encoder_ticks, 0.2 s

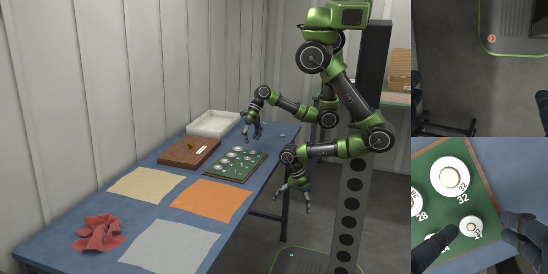R joints -16 -10 125 28 -88 137, 392 -77 952, -1 -2 -100, -41 -91 3, 48, tips 0 -33 146, 12 32 146, -12 32 147. L joints 0 -49 123 0 -103 -6, 116 212 804, 19 -6 -98, -98 7 -20, 126, tips 0 75 145, 12 -74 147, -12 -74 147. Torso joints 698. Base. Camera -122 1648 1690, 38 -85 -38, -91 -40 -1
1861,1934,3476,2369,1043,3605,48,0,-33,146,12,32,146,-12,32,147,2050,1493,3450,2048,874,1983,126,0,75,145,12,-74,147,-12,-74,147,698,0,0,2048

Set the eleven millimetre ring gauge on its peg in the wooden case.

1972,1916,3492,2378,1031,3576,47,0,-33,146,12,32,146,-12,32,146,2050,1493,3450,2048,874,1983,126,0,75,145,12,-74,147,-12,-74,147,698,0,0,2048
